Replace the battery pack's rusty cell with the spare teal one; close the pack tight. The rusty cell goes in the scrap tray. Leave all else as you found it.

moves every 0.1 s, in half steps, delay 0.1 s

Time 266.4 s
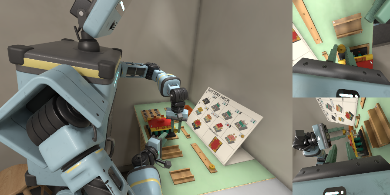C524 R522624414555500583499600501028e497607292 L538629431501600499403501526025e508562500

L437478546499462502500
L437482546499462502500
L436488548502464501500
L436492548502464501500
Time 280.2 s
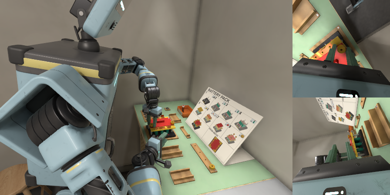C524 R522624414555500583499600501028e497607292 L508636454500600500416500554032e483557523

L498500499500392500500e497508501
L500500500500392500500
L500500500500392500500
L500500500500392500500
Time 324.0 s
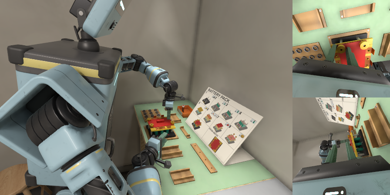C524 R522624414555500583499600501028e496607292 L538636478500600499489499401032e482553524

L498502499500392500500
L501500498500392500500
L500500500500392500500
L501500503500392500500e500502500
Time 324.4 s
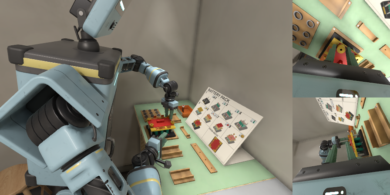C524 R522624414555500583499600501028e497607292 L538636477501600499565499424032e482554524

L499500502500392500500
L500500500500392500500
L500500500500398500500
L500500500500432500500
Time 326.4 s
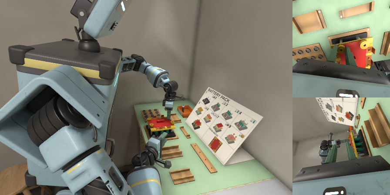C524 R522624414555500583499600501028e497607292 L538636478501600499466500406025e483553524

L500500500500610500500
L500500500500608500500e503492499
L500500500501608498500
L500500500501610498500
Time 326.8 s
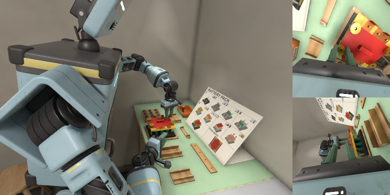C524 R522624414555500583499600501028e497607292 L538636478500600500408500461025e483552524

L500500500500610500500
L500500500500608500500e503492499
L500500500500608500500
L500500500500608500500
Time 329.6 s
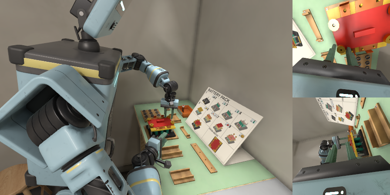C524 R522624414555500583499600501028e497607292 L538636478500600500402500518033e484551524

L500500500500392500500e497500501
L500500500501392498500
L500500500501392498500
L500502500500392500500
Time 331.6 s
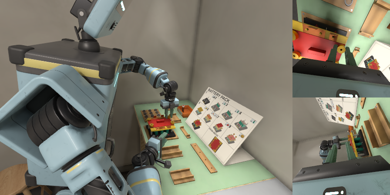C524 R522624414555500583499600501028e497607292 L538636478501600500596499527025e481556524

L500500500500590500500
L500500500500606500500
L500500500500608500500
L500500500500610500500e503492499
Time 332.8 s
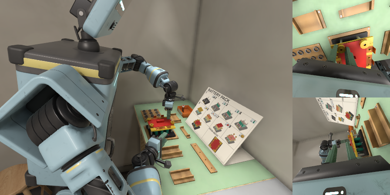C524 R522624414555500583499600501028e497607292 L538636478500600500464500407025e483553524

L499500497500610500500
L499500497500610500500e503494499
L499500497500610500500
L499500497500610500500
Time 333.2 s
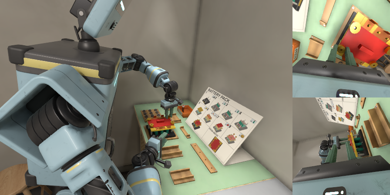C524 R522624414555500583499600501028e497607292 L538636478500600500407500464025e483552524

L499500497500610500500e503494499
L499500497500610500500
L499500497500610500500
L499500497500610500500e503494499
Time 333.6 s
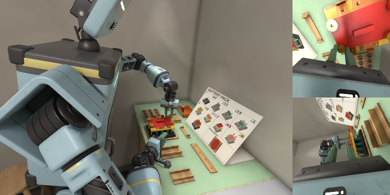C524 R522624414555500583499600501028e497607292 L538636478501600500410500544025e484551523

L499500497500610500500
L498500499500610500500
L498500499500608500500
L500500500500596500500e504492497
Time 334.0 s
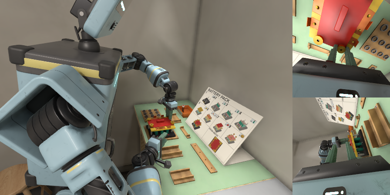C524 R522624414555500583499600501028e497607292 L538636478501600500470500595026e484550523

L500500500500578500500
L501500498500556500500
L500500500500538500500
L500500500500520500500
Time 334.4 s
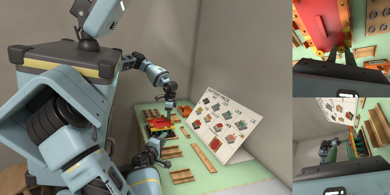C524 R522624414555500583499600501028e497607292 L538636478501600500527500596025e484549523

hold
hold
L500500500500502500515
hold
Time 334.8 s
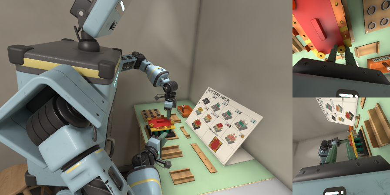C524 R522624414555500583499600501028e497607292 L538636478501600500535500594025e484549523

hold
hold
L500496500502498501500
L500474500500492500500
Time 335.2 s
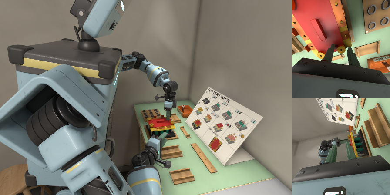C524 R522624414555500583499600501028e497607292 L538636478501600500536500593040e484549523

L498448499500486500500
L494428508500478500500
L488420514500472500500
L483426520500468500500
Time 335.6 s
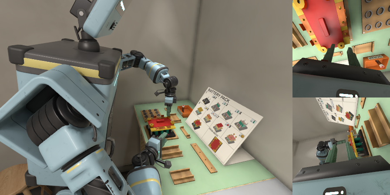C524 R522624414555500583499600501028e497607292 L538626478501600500525500597040e481546525

L478436525500466500500
L475440530500464500500e458482516
L475444530499464502500
L481456524499472502500
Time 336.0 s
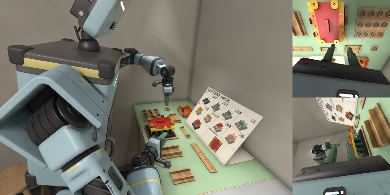C524 R522624414555500583499600501028e497607292 L533611484502600500500500600040e471542529

L486468518502480501500
L493484510502488501500
hold
L500500500
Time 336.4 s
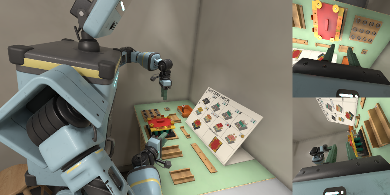C524 R522624414555500583499600501028e497607292 L530604487501600501484500599040e466541531

hold
hold
hold
hold
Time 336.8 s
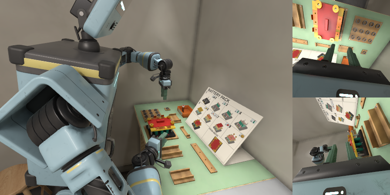C524 R522624414555500583499600501028e497607292 L529604487501600501483499599040e466541531

hold
hold
hold
hold
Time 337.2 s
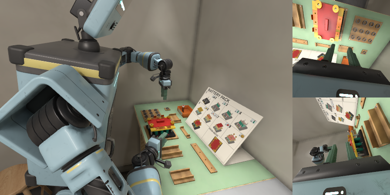C524 R522624414555500583499600501028e497607292 L530604487501600501484499599040e466541531

done
